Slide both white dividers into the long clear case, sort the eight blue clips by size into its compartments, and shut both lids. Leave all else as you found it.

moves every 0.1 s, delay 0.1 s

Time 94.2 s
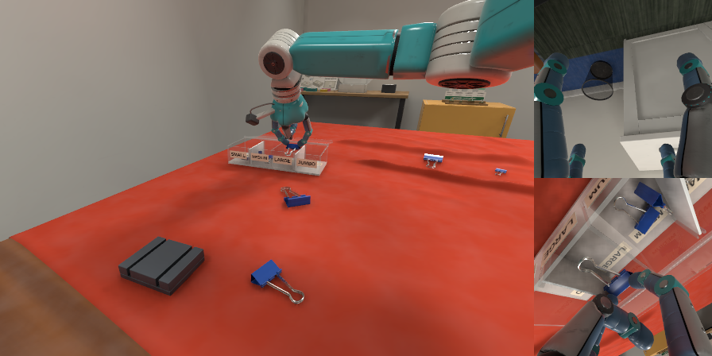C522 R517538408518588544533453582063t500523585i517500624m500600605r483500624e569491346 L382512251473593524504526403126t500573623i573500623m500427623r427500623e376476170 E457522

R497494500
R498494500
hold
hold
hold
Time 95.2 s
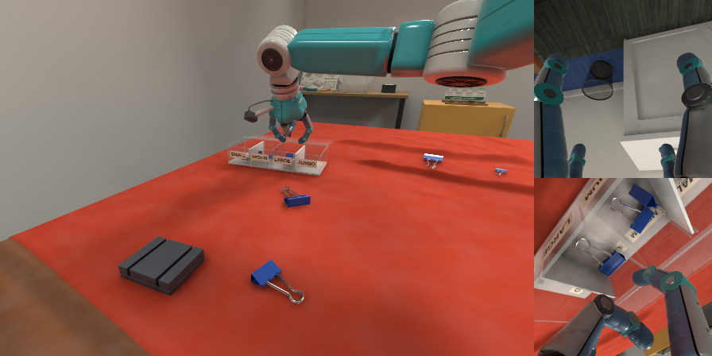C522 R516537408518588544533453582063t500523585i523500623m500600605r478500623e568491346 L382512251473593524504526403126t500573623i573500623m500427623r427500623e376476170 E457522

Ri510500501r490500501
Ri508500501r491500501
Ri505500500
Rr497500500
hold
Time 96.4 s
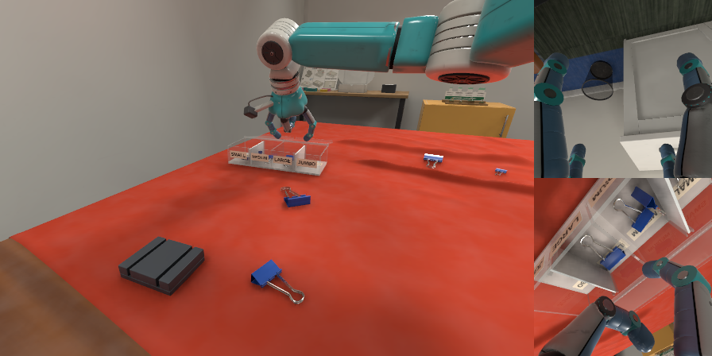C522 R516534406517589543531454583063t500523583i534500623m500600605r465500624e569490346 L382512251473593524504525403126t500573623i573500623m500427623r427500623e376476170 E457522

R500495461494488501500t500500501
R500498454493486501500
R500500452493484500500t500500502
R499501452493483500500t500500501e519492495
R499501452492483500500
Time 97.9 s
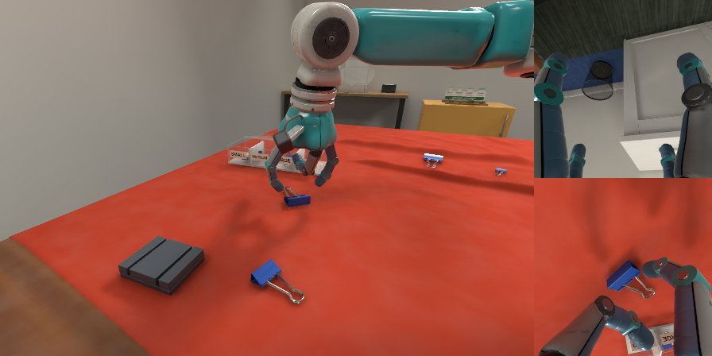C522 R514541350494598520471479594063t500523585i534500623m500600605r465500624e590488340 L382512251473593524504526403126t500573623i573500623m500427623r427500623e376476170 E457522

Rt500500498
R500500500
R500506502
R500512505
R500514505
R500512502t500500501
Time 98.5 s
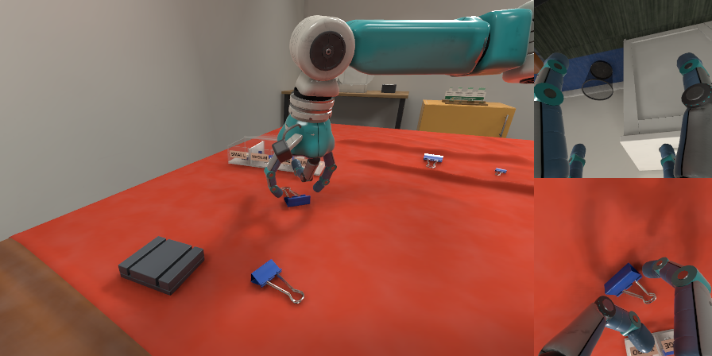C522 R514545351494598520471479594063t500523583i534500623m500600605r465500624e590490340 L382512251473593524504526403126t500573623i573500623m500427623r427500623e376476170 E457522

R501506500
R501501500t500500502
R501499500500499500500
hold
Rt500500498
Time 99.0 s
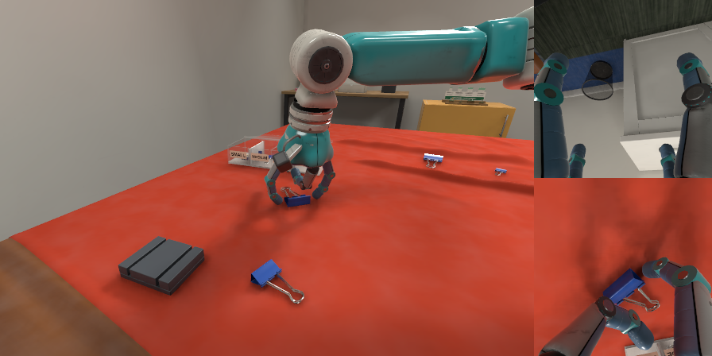C522 R514548352494598520471480593063t500523585i534500623m500600605r465500624e590491339 L382512251473593524504526403126t500573623i573500623m500427623r427500623e376476170 E457522

Ri491500500r508500500
Ri492500501r508500501
Ri492500501r508500501
Ri491500500r509500500
Rt500500501r508500499
Ri491500498r509500498
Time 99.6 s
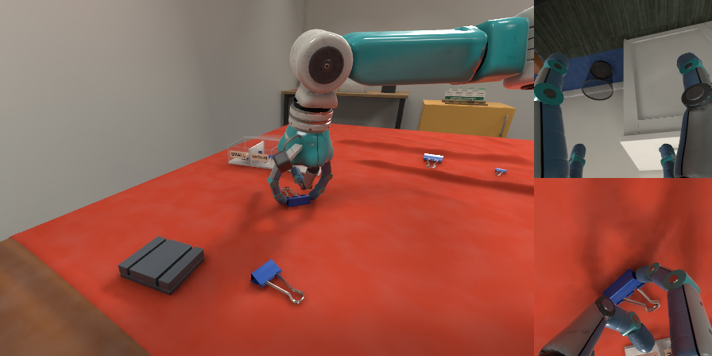C522 R514548352494598519471480593063t500524583i526500624m500600605r474500625e590491339 L382512251473593524504526403126t500573623i573500623m500427623r427500623e376476170 E457522

Rt500500502i487500496r511500497
Ri486500495
hold
Ri486500495
Rt500500499
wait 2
R500491501500501500500
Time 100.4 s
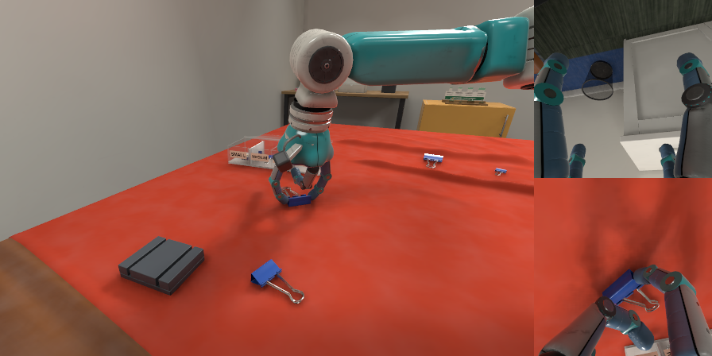C522 R514548352494598520471480593063t500524584i524500624m500600605r474500625e590491339 L382512251473593524504526403126t500573623i573500623m500427623r427500623e376476170 E457522

R501483503500503500500
R502475508500507500500
R504470514500511500500
R507468523501516500500
R509470532501519500500
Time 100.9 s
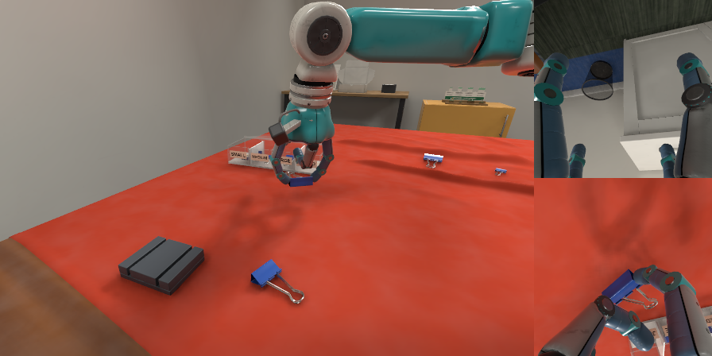C522 R515538356496598520480480596063t500524584i523500624m500600605r474500625e590487340 L382512251473593524504526403126t500573623i573500623m500427623r427500623e376476170 E457522

R511478541500520500500
R513489546500521500500
R513497547500521500500
R512502546501520500500
R511508539501517500500
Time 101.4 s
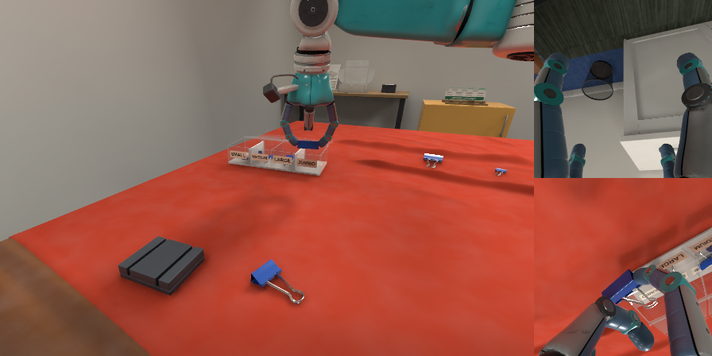C522 R522530381504598519522480596063t500524584i523500624m500600605r474500625e585484343 L382512251473593524504526403126t500573623i573500623m500427623r427500623e376476170 E457522

R509512530501512500500
R506513518501507500500
R503511509501504500500
R501506503
hold
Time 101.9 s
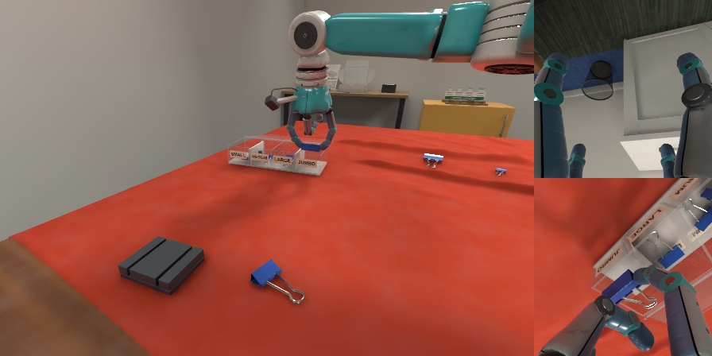C522 R525536392508598519538480590063t500524584i523500624m500600605r474500625e582487343 L382512251473593524504526403126t500573623i573500623m500427623r427500623e376476170 E457522

hold
R501499499
Rt500500499i508500500r495500500
Rr492500500
Ri507500499r491500500
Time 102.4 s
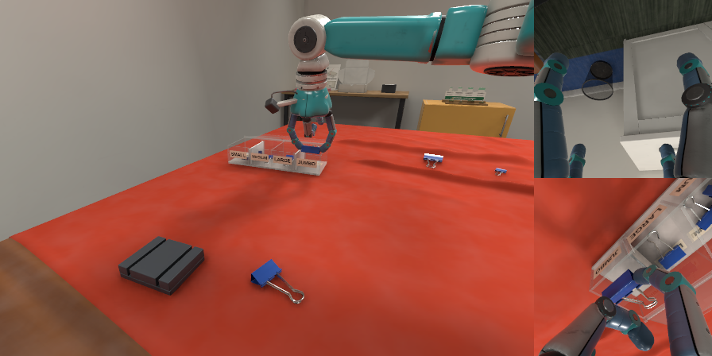C522 R525537392508598519538479590063t500523584i524500624m500600605r473500625e582488343 L382512251473593524504526403126t500573623i573500623m500427623r427500623e376476170 E457522

Ri506500500r496500500
Ri502500499r501500498
Rt500500501
hold
Rt500500501
Rt500500501
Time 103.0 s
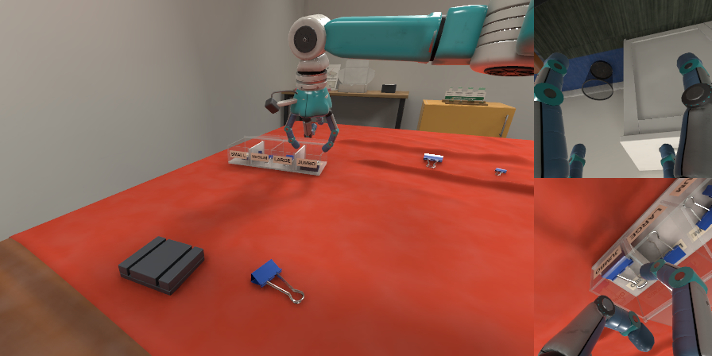C522 R525537392508598519538479590063t500524584i531500623m500600605r469500624e582487343 L382512251473593524504526403126t500573623i573500623m500427623r427500623e376476170 E457522

hold
Rt500500499
Rt500499498
hold
R500497499
R499492496500498500500
R498488491499496500500t500501501
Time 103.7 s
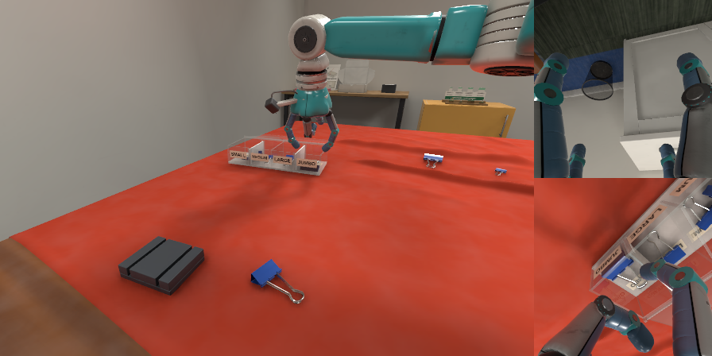C522 R525537392508598519538479590064t500523583i531500623m500600605r469500624e582487343 L382512251473593524504526403126t500573623i573500623m500427623r427500623e376476170 E457522

R495489479497492500500
R491493468495487499500t500501502
R489496458494484498500
R487497452494482498500e504497499
R486498450493480499500t500499498
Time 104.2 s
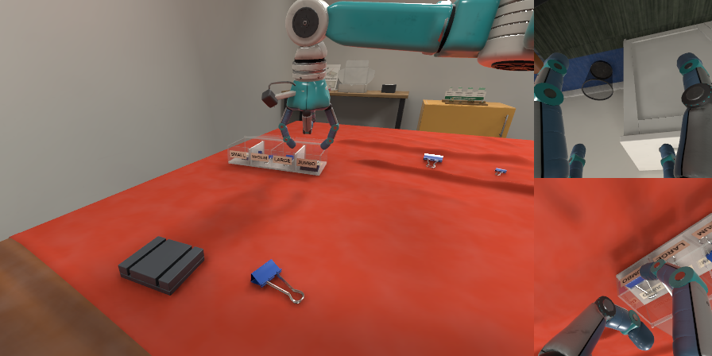C522 R521533379506599514520485597063t500524585i532500623m500600605r469500624e584486343 L382512251473593524504525403126t500573623i573500623m500427623r427500623e376476170 E457522

R486499450492478499500
R486501450492479498500
R486501450492479498500
R485501450492479498500e486505504
R485502449492480498500t500500501e482500506
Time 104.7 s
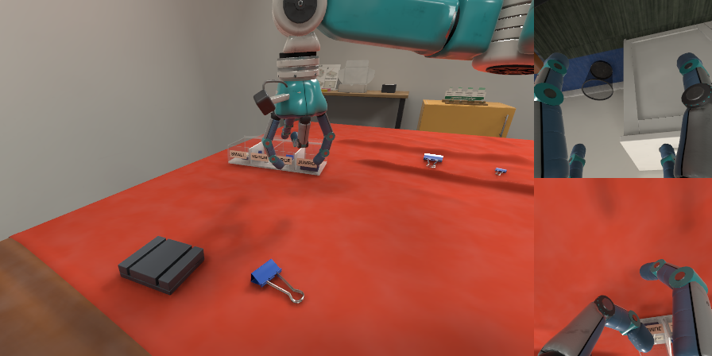C522 R513533351506600504480498598064t500523583i532500623m500600605r469500624e582488343 L382512251473593524504525403126t500573623i573500623m500427623r427500623e376476170 E457522

R485502450492479498500e479503506
R486503450492478498500e476503506
R486506451493479499500t500501501e473505505
R486508452493481499500
R488509458493484499500t500500499e472509502
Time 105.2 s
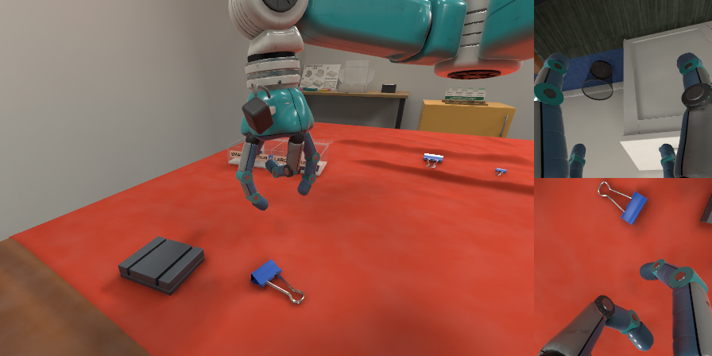C522 R505535323510599493443511581064t500523584i532500623m500600605r469500624e569489346 L382512251473593524504526403126t500573623i573500623m500427623r427500623e376476170 E457522

R491510466495486499500e475505501
R495511478497491499500
R497511488498496500500
R499506496499498500500
R500501499
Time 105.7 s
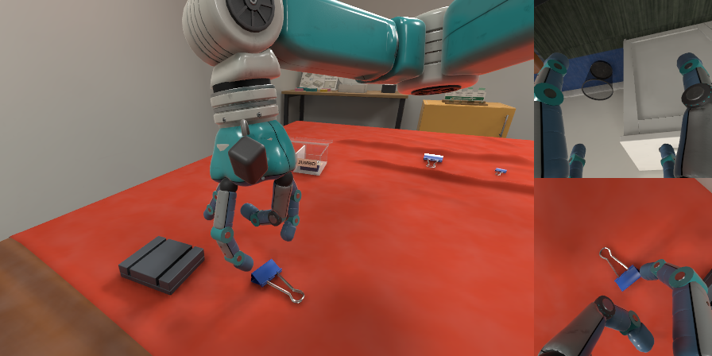C522 R500542307514598488427519566064t500523583i532500623m500600605r469500624e558494346 L382512251473593524504526403126t500573623i573500623m500427623r427500623e376476170 E457522

Rt500500501
hold
R501500500t500500502
R500504500500501500500t500500501
R500509500500502500500t500500499
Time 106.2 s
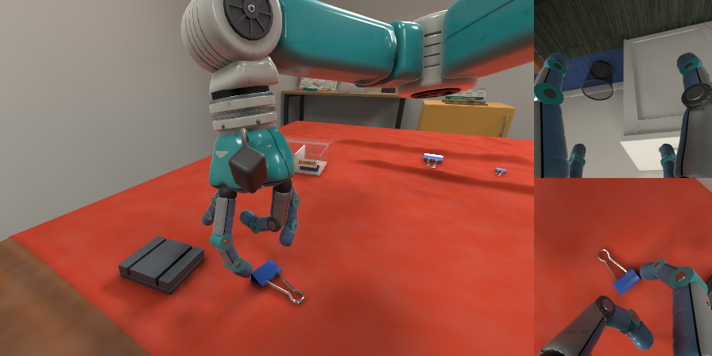C522 R500543307514598488426519565064t500523585i532500623m500600605r469500624e558495346 L382512251473593524504526403126t500573623i573500623m500427623r427500623e376476170 E457522

R500511500t500500498
R500509500
R500505499
hold
Rt500500501
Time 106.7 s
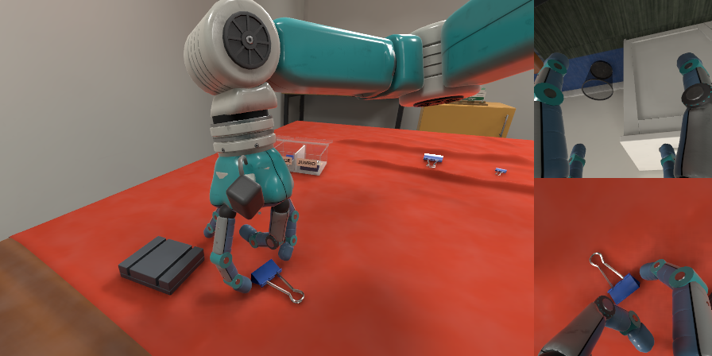C522 R500548307514598487427519566064t500523583i532500623m500600605r469500624e558497345 L382512251473593524504526403126t500573623i573500623m500427623r427500623e376476170 E457522

hold
Ri492500500r508500500
Rt500500501i494500502r506500502
Ri494500501r506500501
Rt500500499i493500501r508500500
Rt500500498i491500499r510500499
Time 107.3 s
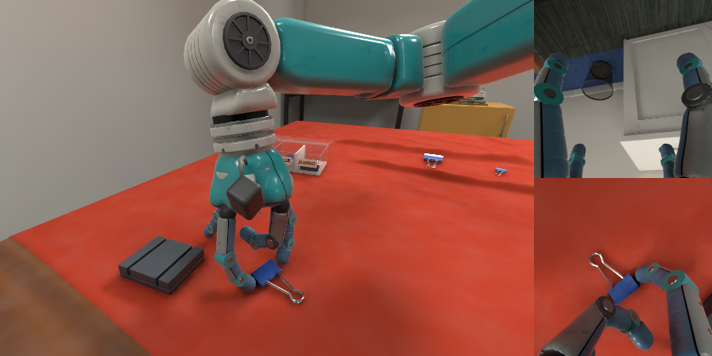C522 R500548307514598487427519566064t500523585i525500625m500600605r475500625e558497345 L382512251473593524504526403126t500573623i573500623m500427623r427500623e376476170 E457522

Ri491500498r509500498
Ri491500498r508500498
Ri489500497r511500497
Rt500500501
hold
Rt500500502
hold
Ri491500497
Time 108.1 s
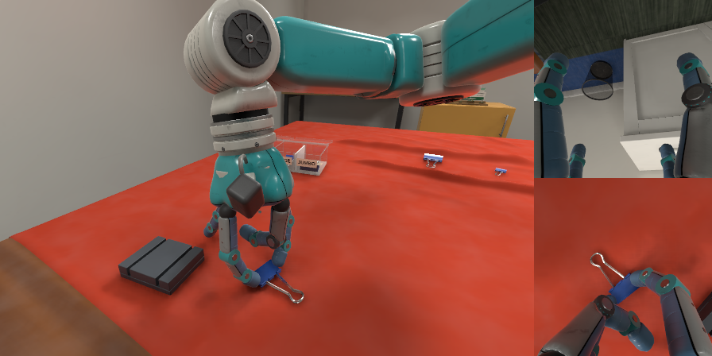C522 R500547307514598487427519566064t500523584i519500625m500600605r481500625e558497346 L382512251473593524504526403126t500573623i573500623m500427623r427500623e376476170 E457522

R500499501
R501494504501502500500
R501488509502503500500
R503487519503506501500
R506488530506510502500i493500497
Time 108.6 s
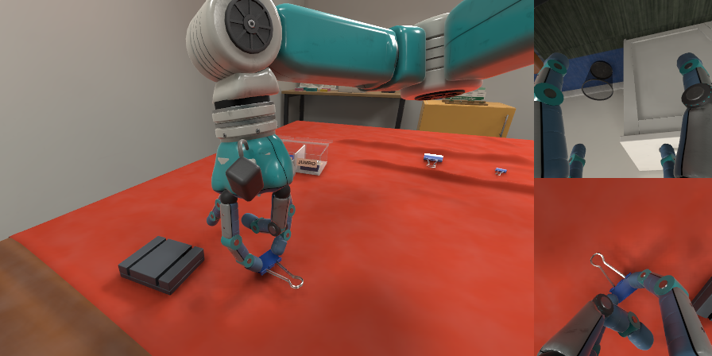C522 R500544310514598489430518569064t500523585i517500625m500600605r484500624e559495346 L382512251473593524504525403126t500573623i573500623m500427623r427500623e376476170 E457522

R508487540508513502500
R508486546509514502500
R508485548509515502500
R508485549509515502500
R508486549510515502500
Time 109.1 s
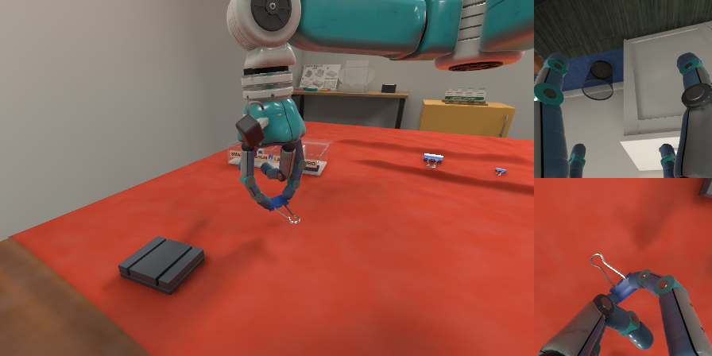C522 R504537335508600501450504586064t500523585i517500624m500600605r484500624e570486347 L382512251473593524504526403126t500573623i573500623m500427623r427500623e376476170 E457522

R508486549510515502500
R508485549509515502500
R509485548510515502500
R508485548510515502500
R508485549510515502500
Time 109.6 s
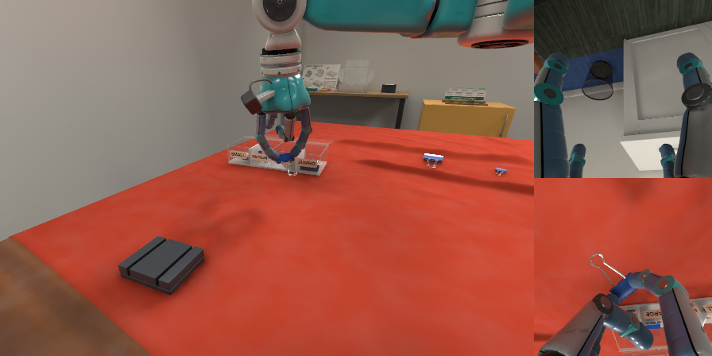C522 R509530362507598516477486596064t500523585i517500624m500600605r484500624e577479346 L382512251473593524504526403126t500573623i573500623m500427623r427500623e376476170 E457522

R508486549510515502500
R508486549510515502500
R508486549510516502500
R508489548510517502500
R507500543511518503500e488501503
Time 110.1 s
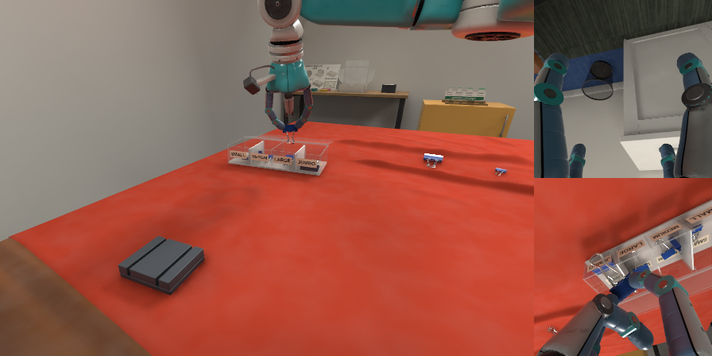C522 R513523390511595531507468595064t500523585i517500624m500600605r484500624e575477346 L382512251473593524504526403126t500573623i573500623m500427623r427500623e376476170 E457522

R506512536512518503500
R503523521511515502500
R502530506508511501500
R500526500505506501500
R500518499502503501500
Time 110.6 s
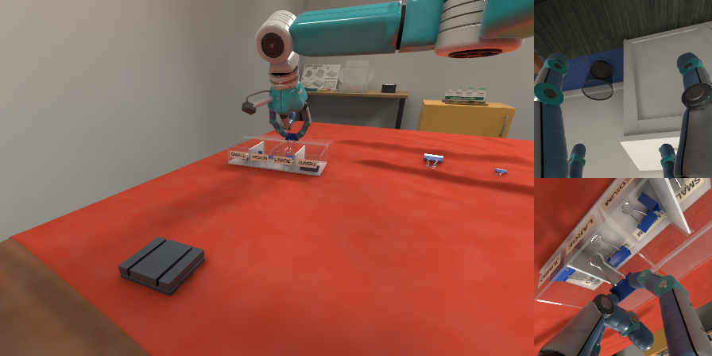C522 R515534403518589543533454582064t500523585i517500624m500600605r484500624e570482347 L382512251473593524504525403126t500573623i573500623m500427623r427500623e376476170 E457522

R500508499
R501501498
hold
hold
Ri508500500r492500500
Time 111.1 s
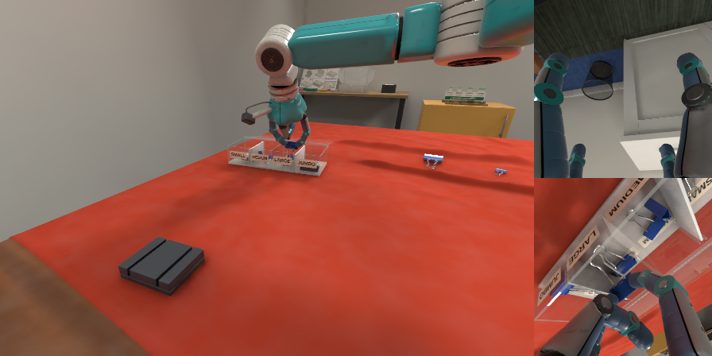C522 R515537403518588543535453581064t500523585i517500624m500600605r484500624e570485347 L382512251473593524504526403126t500573623i573500623m500427623r427500623e376476170 E457522

R500499500i506500499r494500499
Ri506500499r494500499
Ri507500499r493500499
Ri508500500r492500500
Ri509500500r491500500
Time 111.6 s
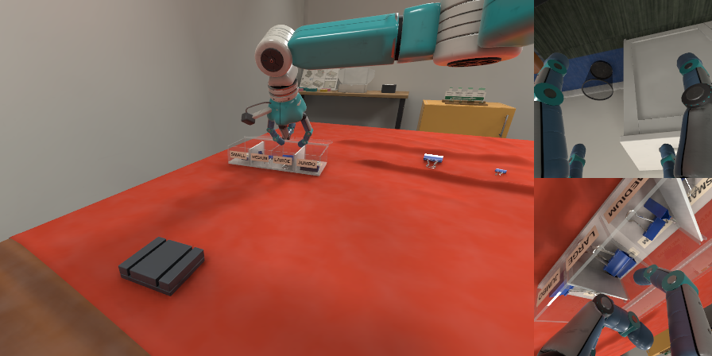C522 R515538403518588543535453581064t500523585i525500623m500600605r476500623e570485347 L382512251473593524504526403126t500573623i573500623m500427623r427500623e376476170 E457522

Ri509500500r491500500
Ri506500500r493500500
hold
hold
R504492499
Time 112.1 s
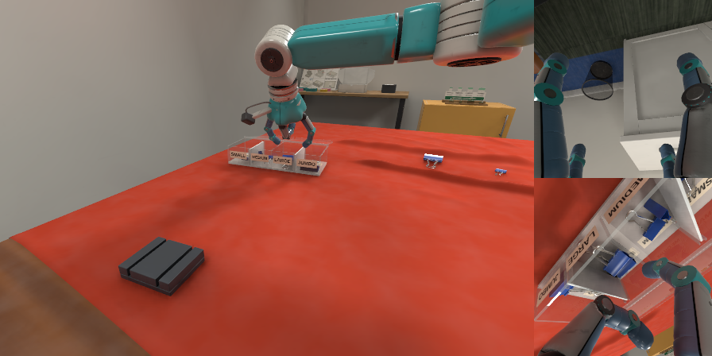C522 R515537403518588543535453581064t500523585i534500623m500600605r466500623e570485347 L382512251473593524504526403126t500573623i573500623m500427623r427500623e376476170 E457522

R508486500t500500498
R518485501500501500500
R529487501500502500500
R540488501500503500500
R546489501500503500500
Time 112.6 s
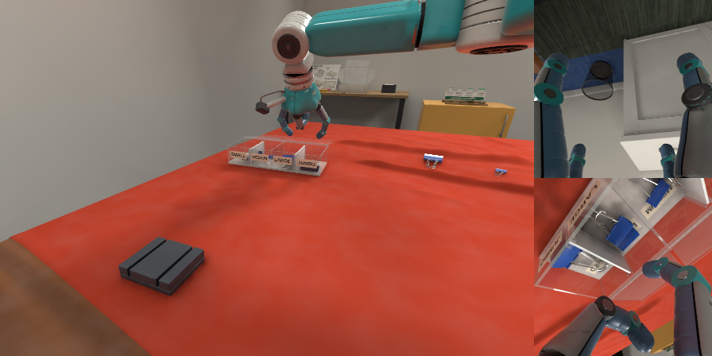C522 R525532404519588543536453581064t500523583i535500623m500600605r465500623e576481346 L382512251473593524504525403126t500573623i573500623m500427623r427500623e376476170 E457522

R550492502500504500500t500500501
R550495503500504500500
R550497502500504500500t500500502
R550497502500503500500
R550498502500503500500
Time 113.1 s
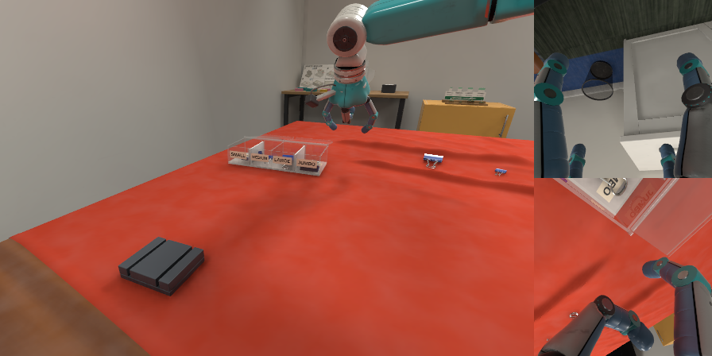C522 R552529405522588542542453578064t500523585i535500623m500600605r465500623e595472339 L382512251473593524504525403126t500573623i573500623m500427623r427500623e376476170 E457522

R550499502500504500500t500500498
R550499502500504500500
R550499502500504500500
R550502502500504500500
R550506502500504500500
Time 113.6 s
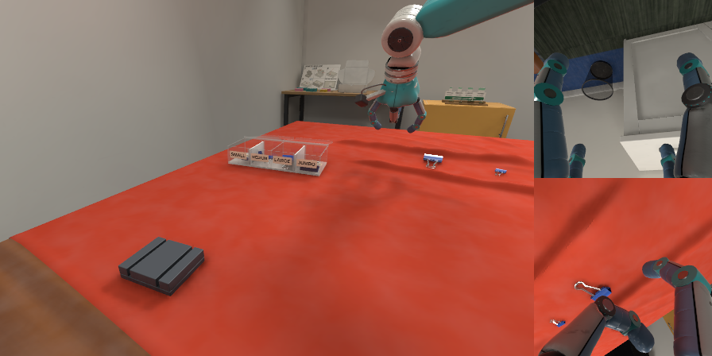C522 R579529407525588540547453575064t500523583i535500623m500600605r465500623e605460330 L382512251473593524504526403126t500573623i573500623m500427623r427500623e376476170 E457522

R548511502500503500500t500500501
R545515502500503500500
R538516502500503500500t500500502
R530514502500502500500
R518513501
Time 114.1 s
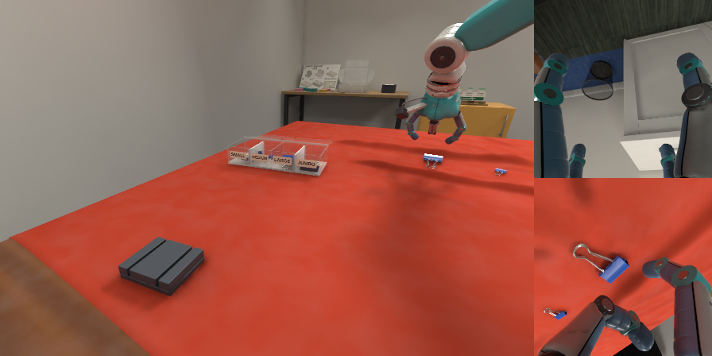C522 R603537408527588538551453572064t500523585i535500623m500600605r465500623e608456326 L382512251473593524504526403126t500573623i573500623m500427623r427500623e376476170 E457522

R509512500500501499500t500500498
R504507499
hold
hold
hold
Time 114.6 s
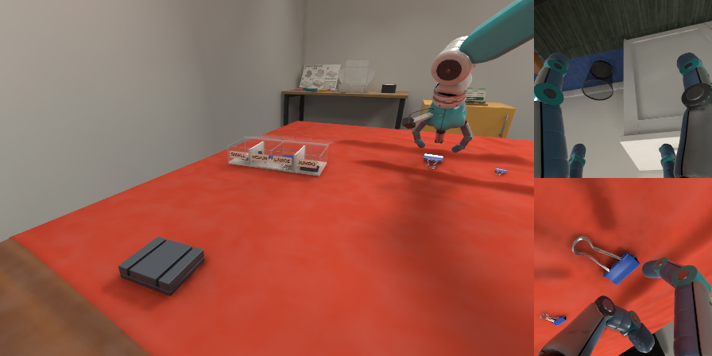C522 R607541408528588538552453571064t500523583i535500623m500600605r465500623e608459326 L382512251473593524504526403126t500573623i573500623m500427623r427500623e376476170 E457522

R500504503500498501500t500500501
R501509505500497501500
R502511505t500500502
R502509504500499500500
R500508502
